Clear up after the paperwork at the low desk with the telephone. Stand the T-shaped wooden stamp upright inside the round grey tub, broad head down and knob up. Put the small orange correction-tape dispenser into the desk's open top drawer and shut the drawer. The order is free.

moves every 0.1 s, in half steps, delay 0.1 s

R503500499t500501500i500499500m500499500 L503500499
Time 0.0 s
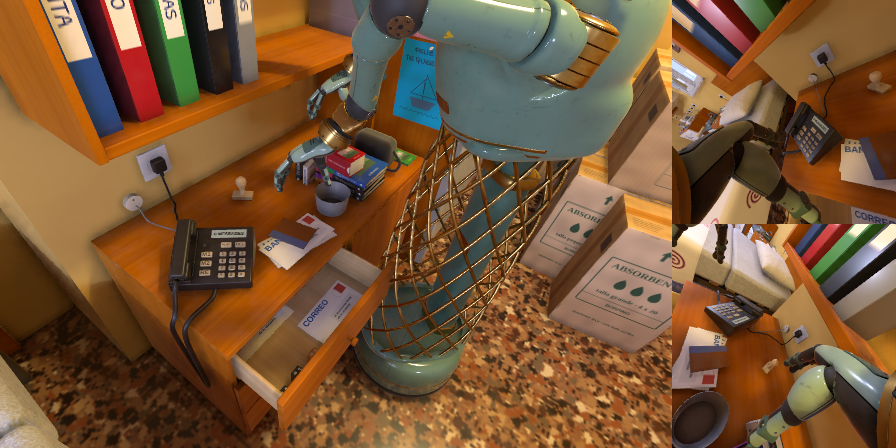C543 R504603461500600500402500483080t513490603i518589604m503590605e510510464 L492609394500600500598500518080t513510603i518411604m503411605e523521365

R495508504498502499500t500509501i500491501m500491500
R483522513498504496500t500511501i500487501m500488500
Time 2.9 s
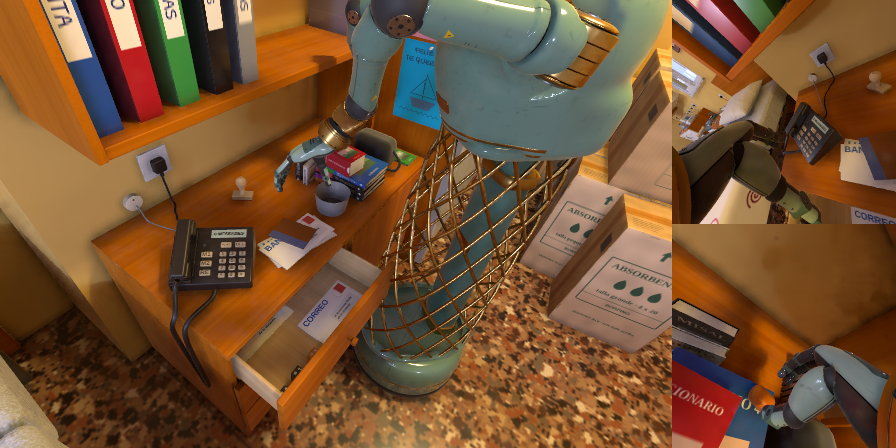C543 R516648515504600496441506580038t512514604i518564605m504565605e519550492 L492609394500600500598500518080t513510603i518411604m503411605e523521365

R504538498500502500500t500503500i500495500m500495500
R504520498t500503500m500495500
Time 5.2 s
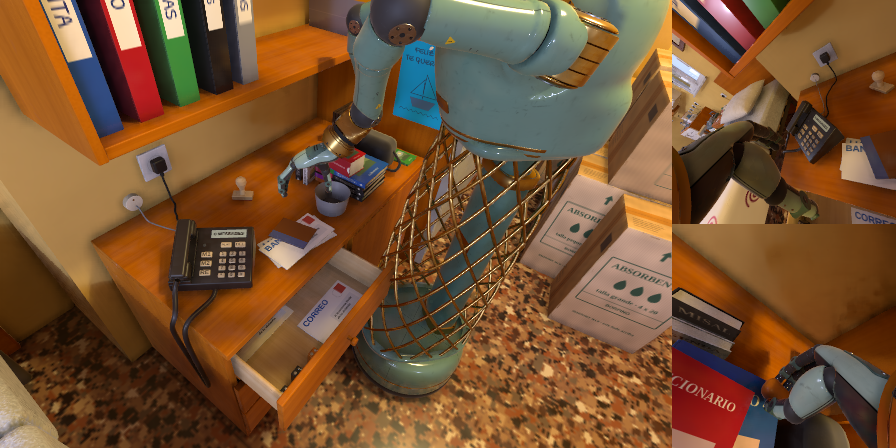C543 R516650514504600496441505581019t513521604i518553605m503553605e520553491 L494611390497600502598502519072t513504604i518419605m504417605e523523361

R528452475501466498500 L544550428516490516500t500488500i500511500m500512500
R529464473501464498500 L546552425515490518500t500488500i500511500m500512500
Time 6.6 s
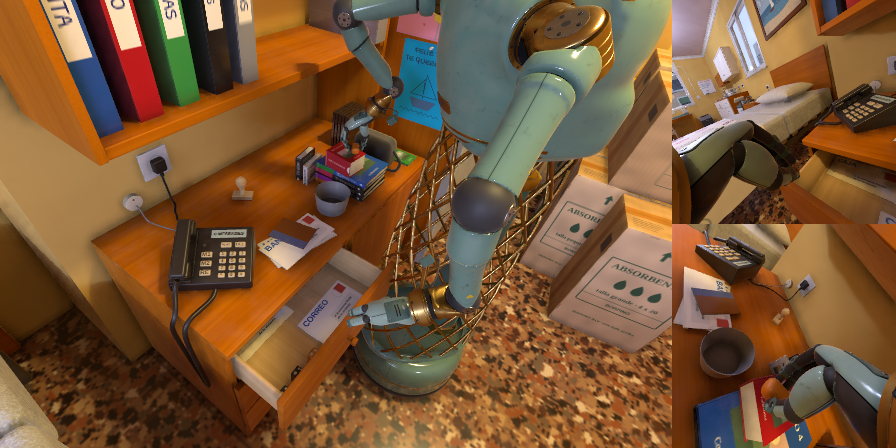C543 R523635475508600503400508501019t513521604i518553605m503553605e510548475 L522646340453582533583529547004t513469604i518453606m504451605e553567333

R491508421498464499500
R492510419498464499500
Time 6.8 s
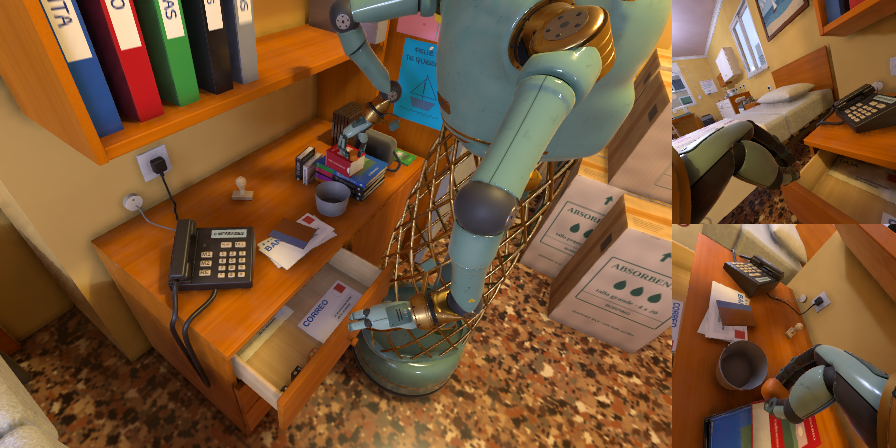C543 R521636466508599506401509487019t513521604i518553605m503553605e509548468 L523647340453582533583529548005t513469605i518452606m504451606e554568333

R493512420499464497500
R495514421499464497500
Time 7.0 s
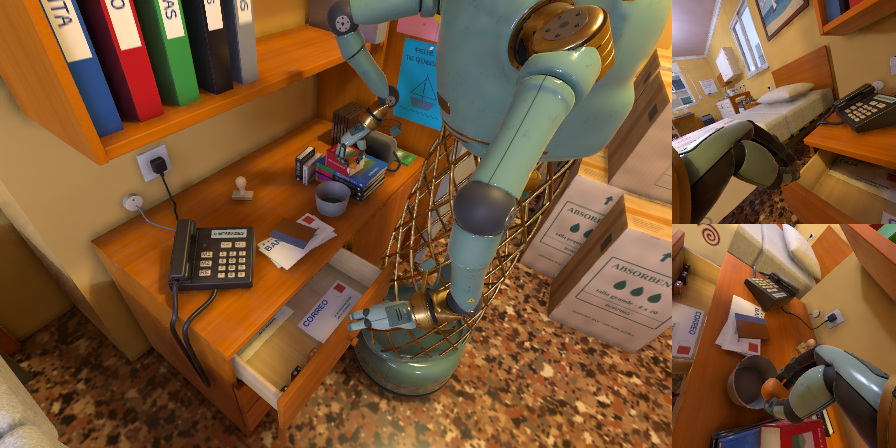C543 R520637457508599506404510473019t513521604i518553605m503553605e508548462 L523647340453582533583529548005t513470605i518452606m504451606e554568333

R497516422498464499500
R500518424498464499500
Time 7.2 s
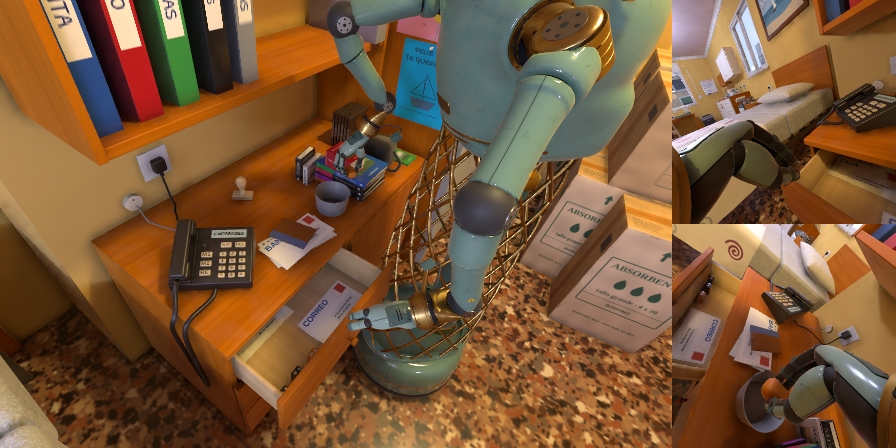C543 R519638448508599508409511460019t513521604i518553605m503553605e508548455 L523647340453582533583529548005t513470605i518452606m504451606e554568333

R501520427498464499500
R503522428498464499500
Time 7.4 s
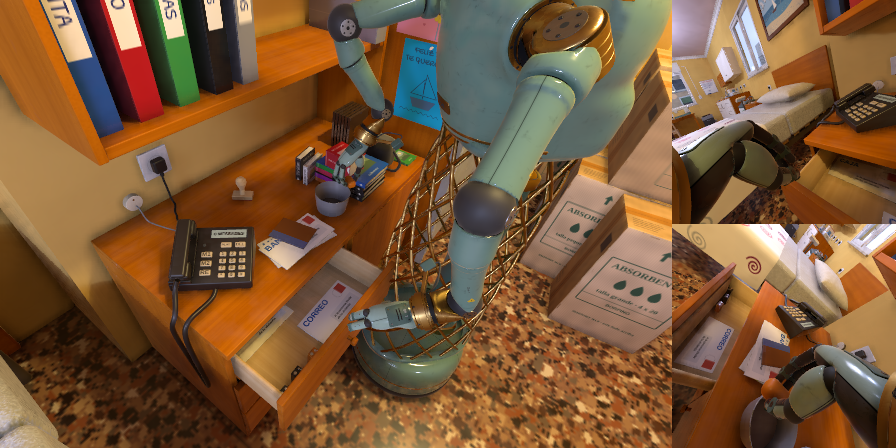C543 R519640439508599509415511448019t513521604i518553605m503553605e509548449 L523647340453582533583529548005t513470605i518452606m504451606e554568333

R505524427498464499500
R507528428501464498500e517512466
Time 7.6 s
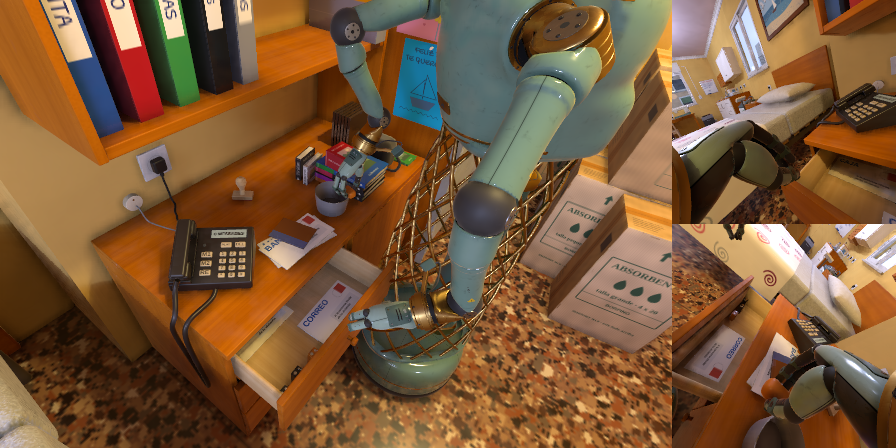C543 R519643431507599509423511437019t513521604i518553605m503553605e511548444 L523647340453582533583529548005t513470605i518452606m504451606e554568333

R509530429501464498500e514518483
R511530430498464499500e514526492
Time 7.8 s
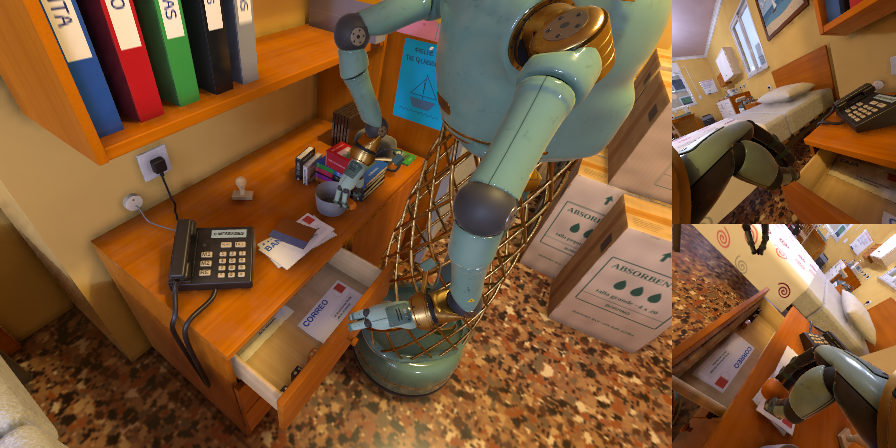C543 R520646423506599511433512427019t513521604i518553605m503553605e513550440 L523647340453582533583529548005t513470605i518452606m504451606e554567333

R512532431498464499500e517532494
R514532432498464499500e520536493
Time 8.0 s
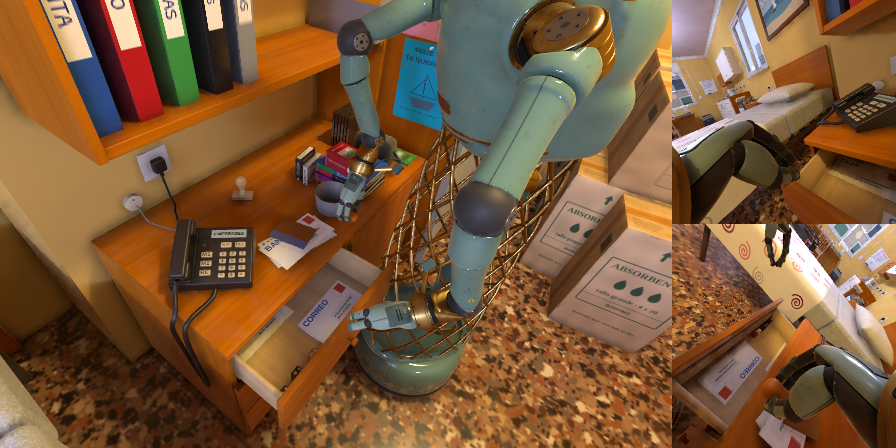C543 R521650415505599512444513418019t513521604i518553605m503553605e515553438 L523647340453582533583529548005t513470605i518452606m504451606e554568333

R515532435498466499500t500519494e525540493
R515532442498468499500e529542494
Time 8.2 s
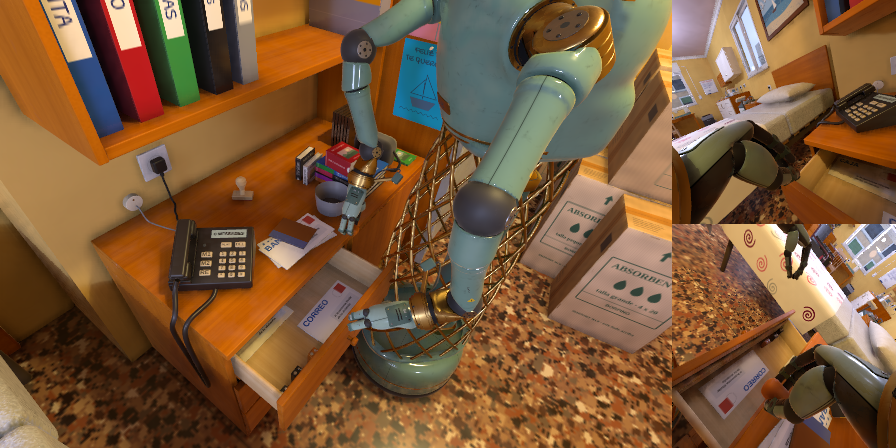C543 R522653407504599512456513411019t513521604i518553605m503553605e517556437 L523647340453582533583529548005t513470605i518452606m504451606e554568333

R512526456498476499500
R509518473498484499500
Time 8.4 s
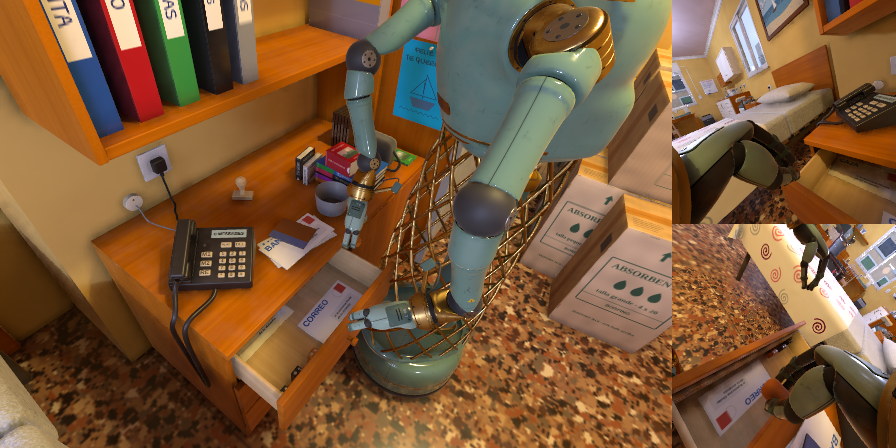C543 R524657400503599513467513406019t512521604i518553605m503553605e520561437 L523647340453582533583529548005t513470605i518452606m504451606e554567333

R505508487498492499500
hold
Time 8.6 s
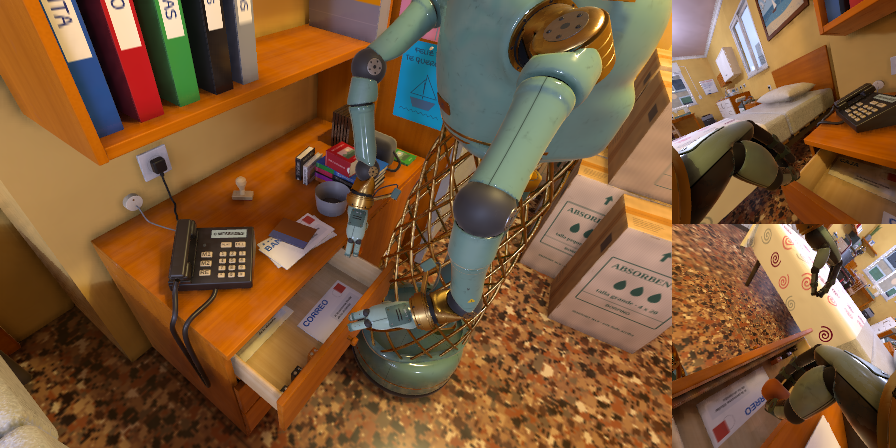C543 R524659397503599513474513404019t512521604i518552605m503553605e523563435 L523647339453582533583529548005t513470605i518452606m504451606e554567333

hold
hold
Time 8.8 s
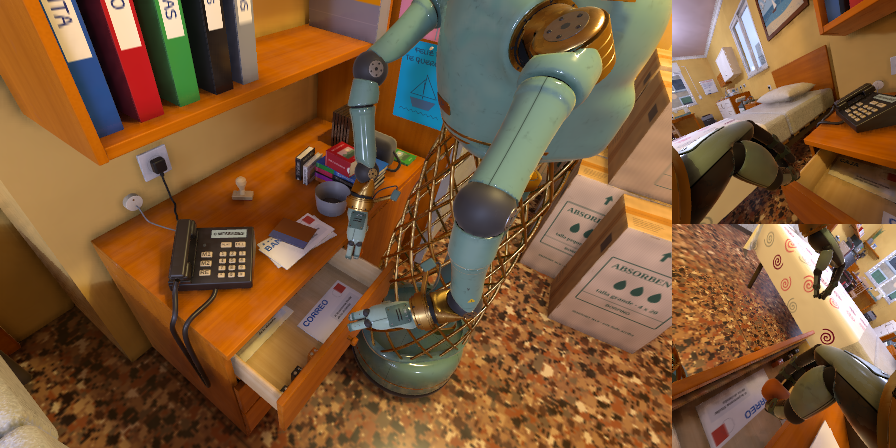C543 R525660396503599512475513404019t512521604i518552605m503553605e523564435 L523647340453582533583529548005t513470605i518452606m504451606e554567333

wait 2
R501500505
hold
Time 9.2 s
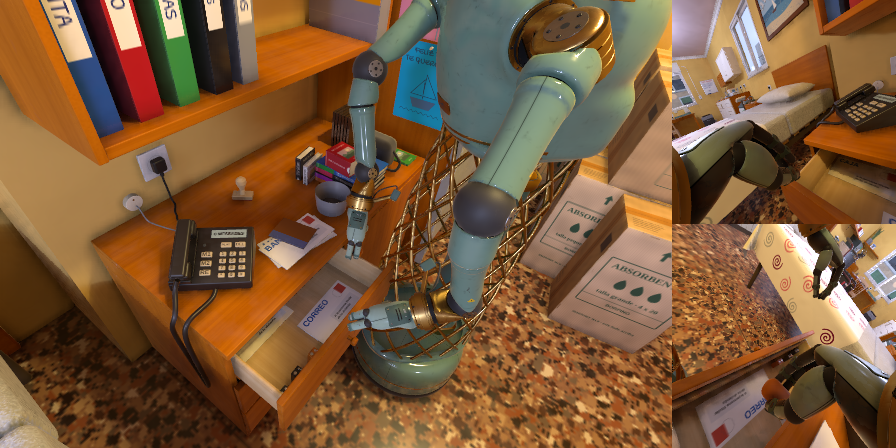C543 R524660396503599512475513404019t512521604i518552605m503553605e523564435 L523647340453582533583529548005t513470605i518452606m504451606e554568333

hold
R502500501
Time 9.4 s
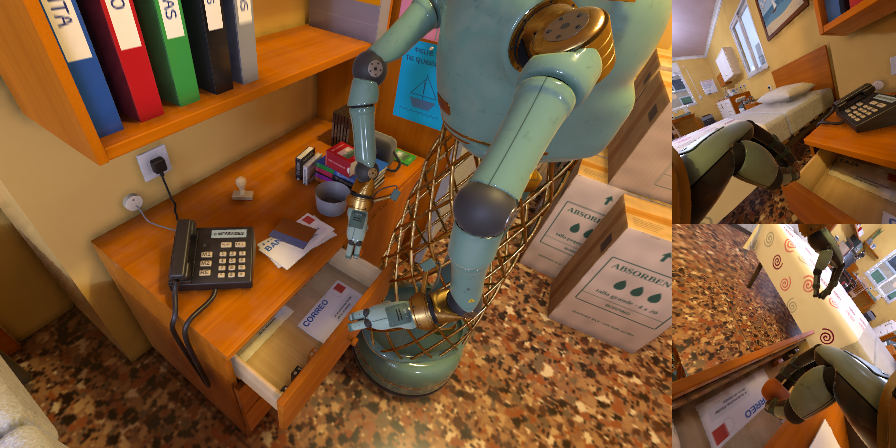C543 R525660396503599512474513404019t512521604i518552605m503553605e523564436 L523647340453582533583529548005t513470605i518452606m504451606e554568333

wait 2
R501506503 L503504502
R501514503e503516499 L503514502e504514498
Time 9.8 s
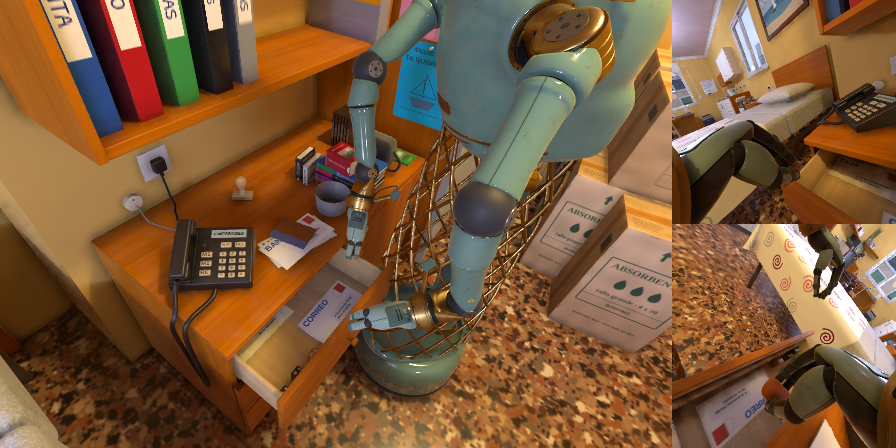C543 R525660396503599512474513404019t512521604i518552605m503553605e523564436 L523647340453582533583529548005t513470605i518452606m504451606e554568333

R502524504e499526497 L501526503e502526497
R502536501e501536498 L501534503e499536497
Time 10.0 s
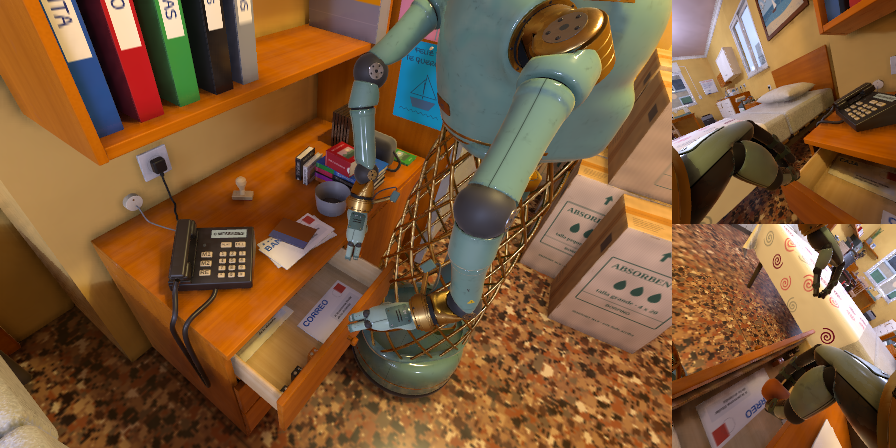C543 R524662396503599512474513404019t512521604i518552605m503553605e524566436 L523649340453582533583529548005t513470605i518452606m504451606e554569333

R500544500t502519494m501493497e504546500 L501542503e501544503
R502550501e508552502 L502550501e503550506
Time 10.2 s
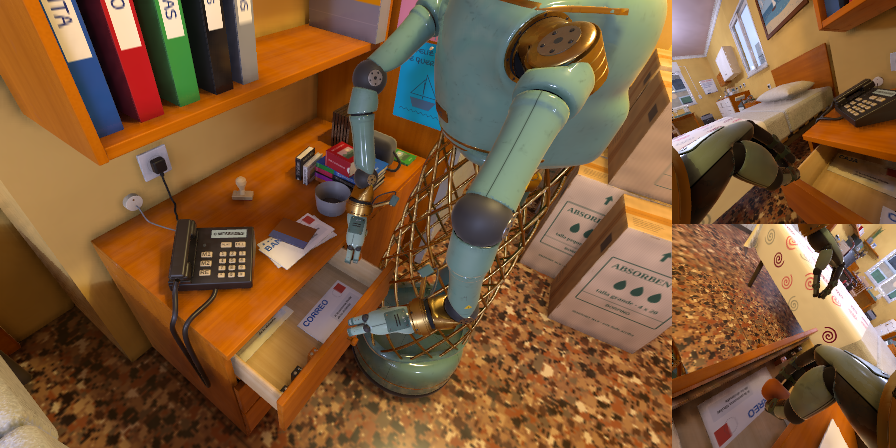C543 R525666396503599512474513404019t512521604i518552605m503553605e524570436 L523653340453582533583529548005t513470605i518452606m504451606e554573333

R502548504e506550501 L501548503e501548505
R501540503e500542500 L501540503e500542500
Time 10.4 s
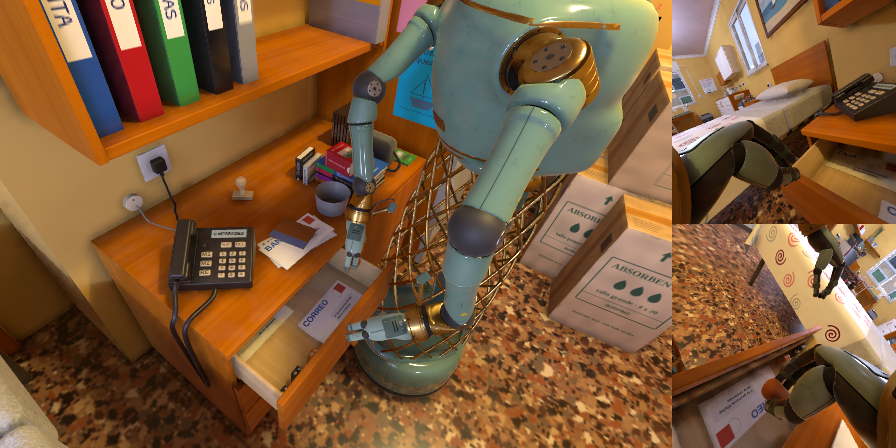C543 R525671396503599512475513404019t512521604i518553605m504553605e525576436 L523658340453582533583529548005t513470605i518452606m504451606e555579334

R502538501e500540500 L502538501500500500500e498540499
R502540501e501542498 L502540501e500540500
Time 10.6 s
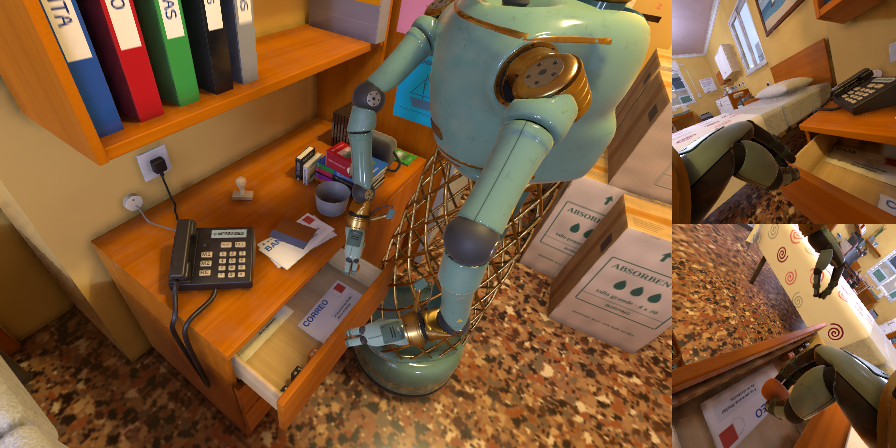C543 R525676396503599512475513404019t512522604i518553605m504553605e525580436 L523663340453582533583529548005t513470605i518452606m504451606e555583334

R501542503e503542499 L502540501e500542500
R501542503e503542499 L502540501e499542502
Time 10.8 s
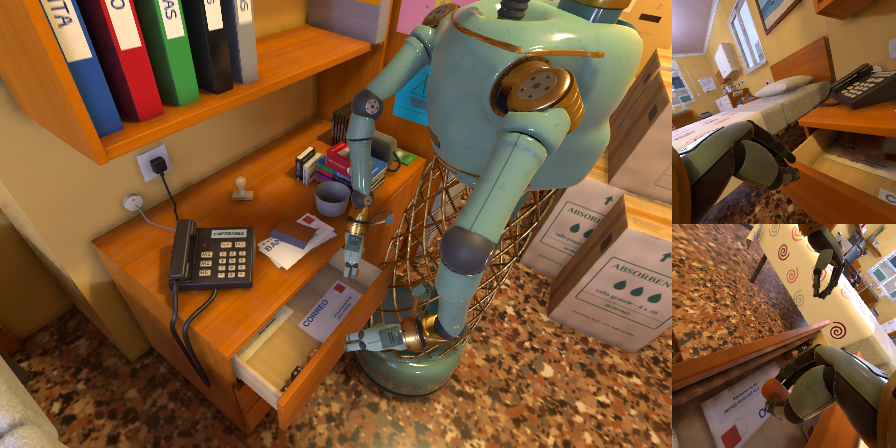C543 R525681396503599512474513404019t512522604i518553605m504553605e525585436 L523668340453582533583529548005t513470605i518452606m504451606e555588334

R502538501e500540500 L501538503e499540502
R502538501e500540500 L501538503e500540500
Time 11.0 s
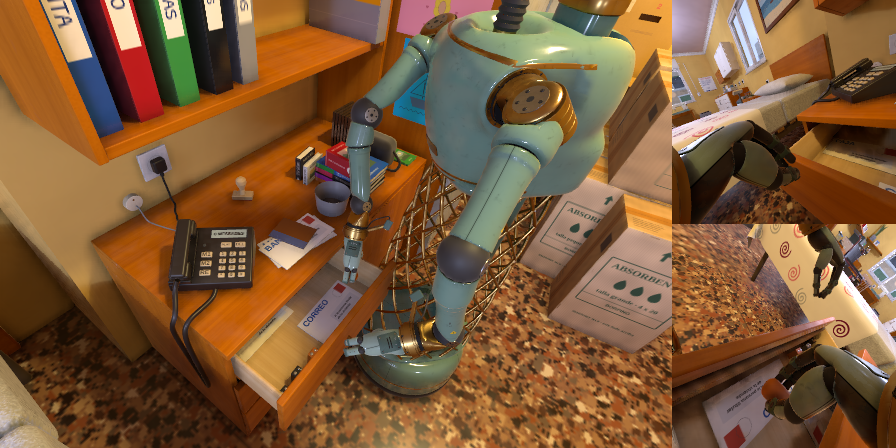C543 R525685396503599512474513404019t512522604i518553605m504553605e525590436 L523672340453582533583529548005t513470605i518452606m504451606e555593334

R501540503e501540498 L502540501e500542500
R501540503e501540498 L502540501e500542500
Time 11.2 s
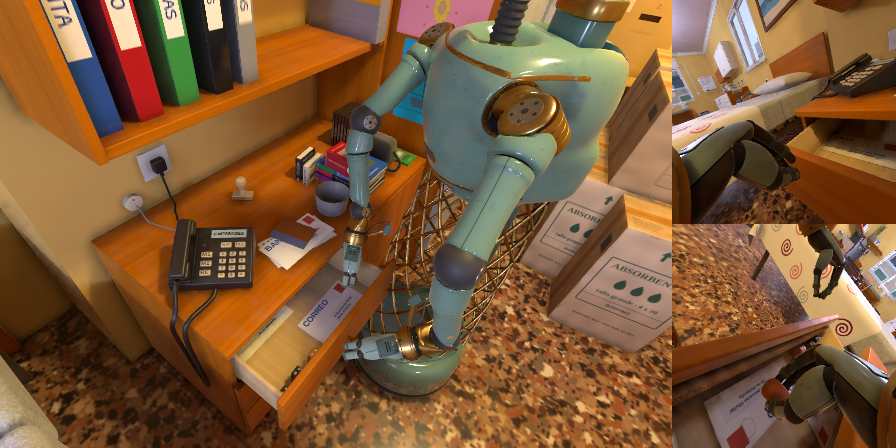C543 R525690396503599512475513404019t512522604i518553605m504553605e525594436 L523677340453582533583529548005t513470605i518452606m504451606e555597334

R502538501e500540500 L502538501e500540500
R502538501t503519494e502542501 L500540500e500540500
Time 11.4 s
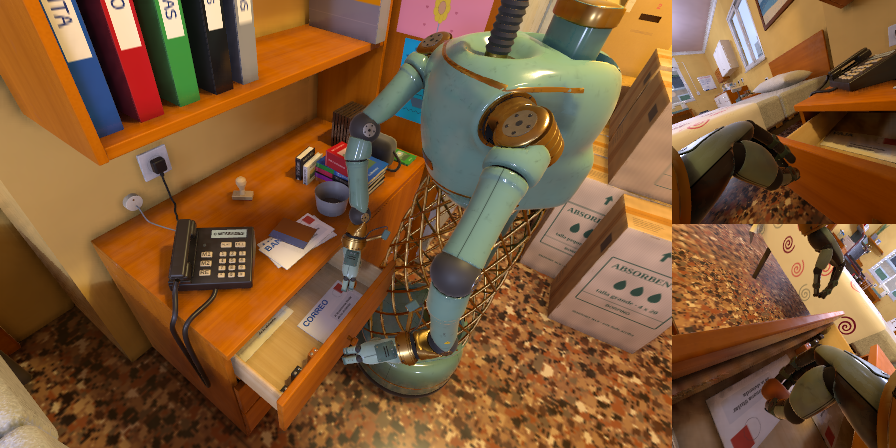C543 R525694396503599512474513404019t512522604i518553605m504553605e525599436 L523681340453582533583529548005t513470605i518452606m504451606e555602334

R502540501e501542498 L501540503e499540502
R501540503e501540498 L501538503e498540499
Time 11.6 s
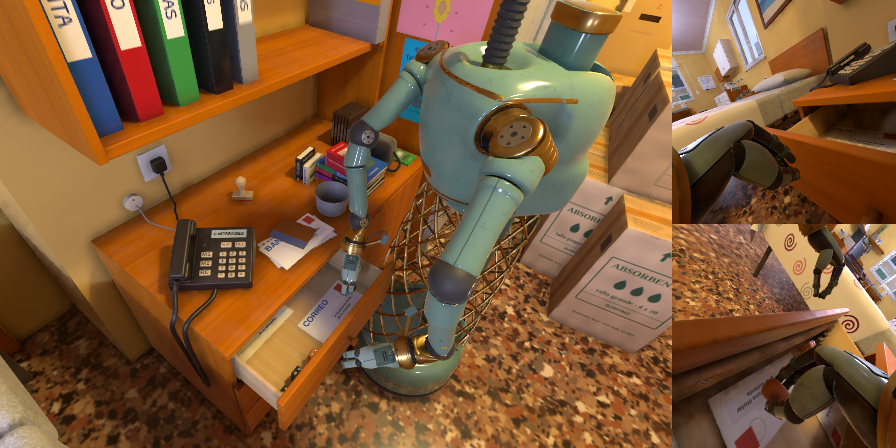C543 R525699396503599512475513404019t512522604i518553605m504553605e525603436 L523686340453582533583529548005t513470605i518452606m504451606e555606334

R501538503e498540499 L502538501e498540499
R502536501e497536498 L502536501e498538496
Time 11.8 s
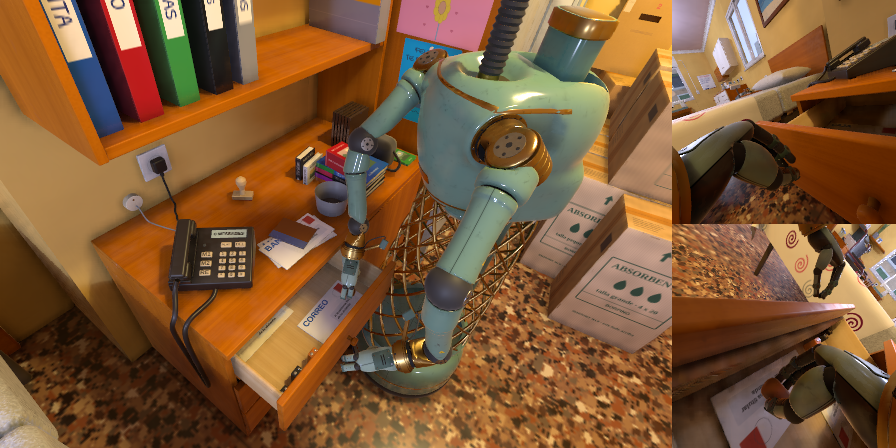C543 R525703396503599512474513404019t513522604i518553605m504553605e525608436 L523690340453582533583529548005t513470605i518452606m504451606e555611334

R500528500e491530495 L501528503e495530493
R500518500e495520497 L499518502e496520495
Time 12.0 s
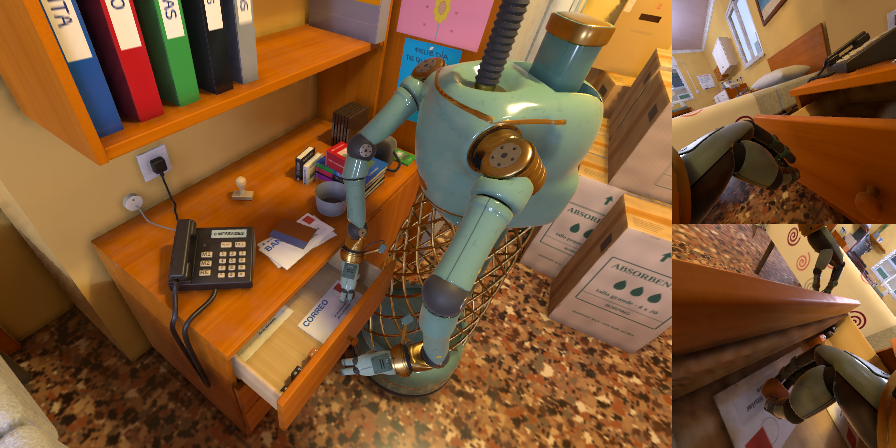C543 R525707396503599512474513404019t513522604i518553605m504553605e524612436 L523694340453582533583529548005t513470605i518452606m504451606e555615333

R502508501
hold
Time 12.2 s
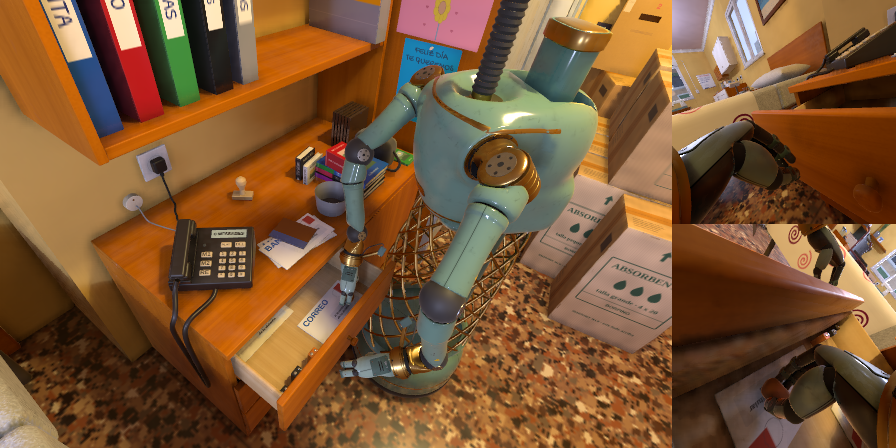C543 R524710396503599512474513404019t513522604i518553605m504553605e523614436 L523697340453582533583529548005t513470605i518452606m504451606e554617333

hold
hold
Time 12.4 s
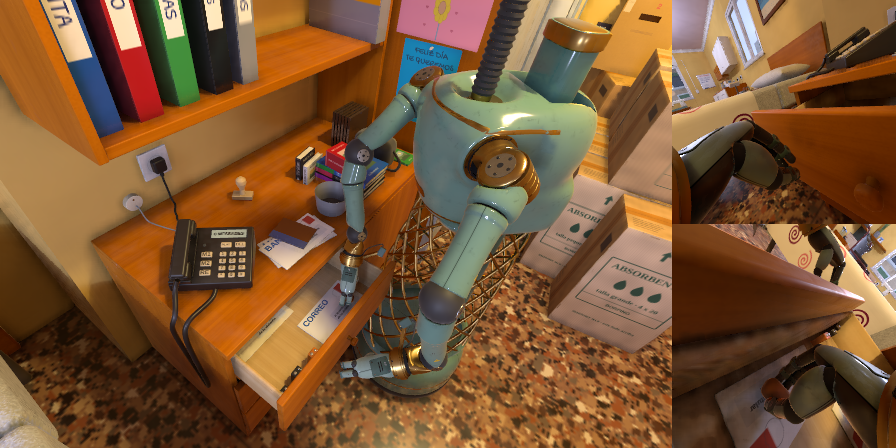C543 R525710396503599512475513404019t513522604i518553605m504553605e523614436 L523697340453582533583529548005t513470605i518452606m504451606e554617333

R501508503
R501514503 L502500501
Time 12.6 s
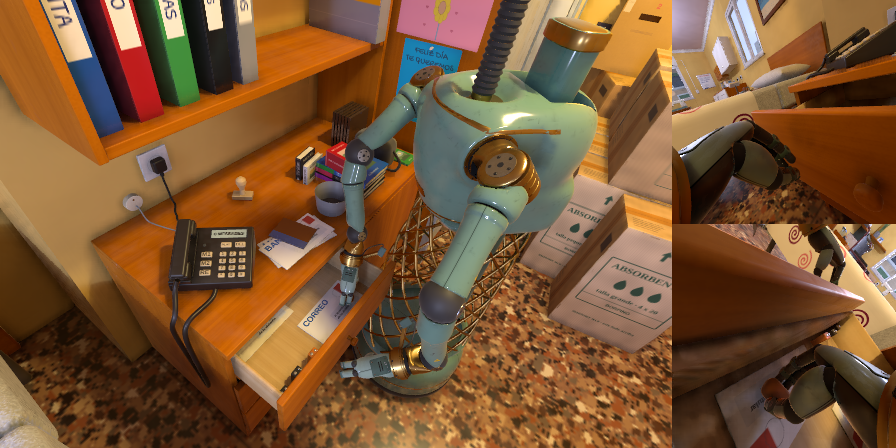C543 R525710396503599512474513404019t513522604i518553605m504553605e523614436 L523697340453582533583529548005t513470605i518452606m504451606e554617333

R502514501
R501512503t501514496i499491497m500495498
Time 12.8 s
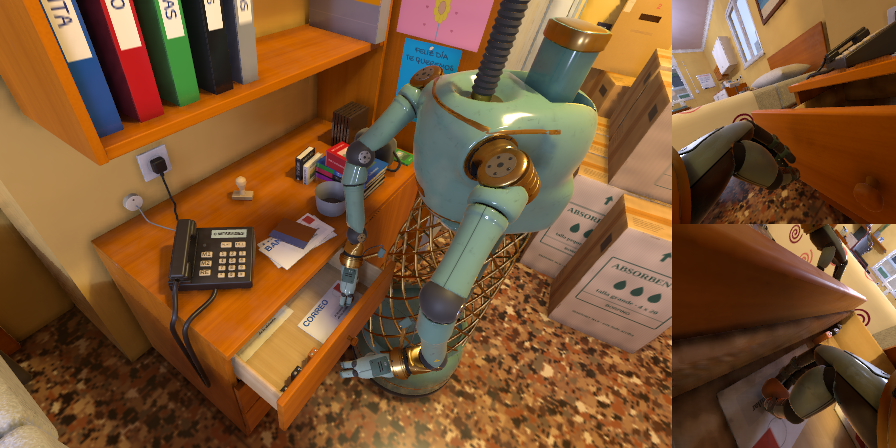C543 R524711396503599512475513404019t513522604i518553605m504553605e525616436 L523697340453582533583529548005t513470605i518452606m504451606e554617333

R501508503t500505499i500497499m500498499
Rt500499500i500501500m500501500
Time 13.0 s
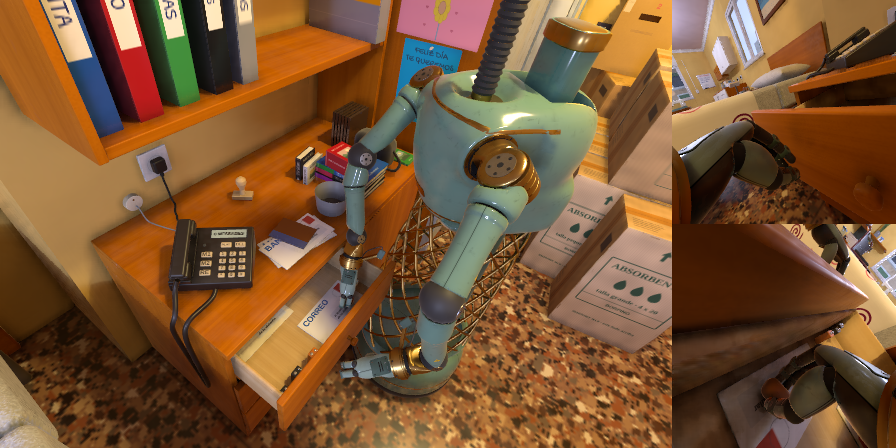C543 R524713396503599512475513404019t513522604i518553605m504553605e526617437 L523697340453582533583529548005t513470605i518452606m504451606e554617333

Rt500498500i500502500m500502500
Rt500497500i500503500m500504500
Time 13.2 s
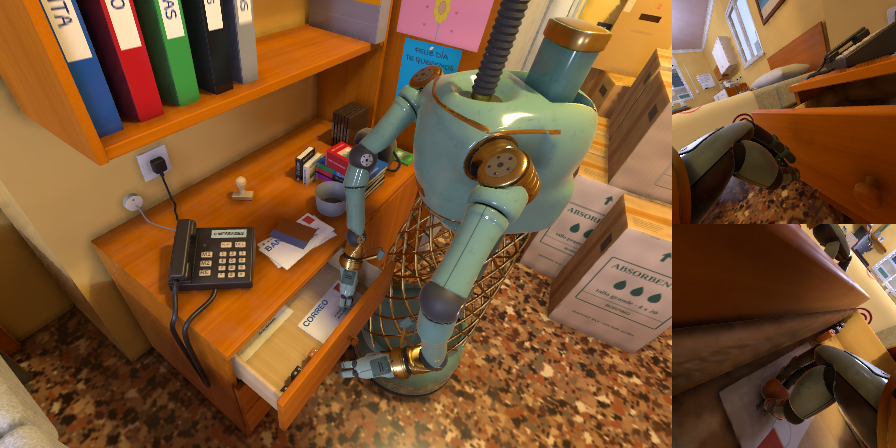C543 R525713396503599512475513404021t513520604i518554605m504554605e526618437 L523697340453582533583529548005t513470605i518452606m504451606e554617333

Rt500496500i500504500m500504500
Rt500493500i500509500m500509500
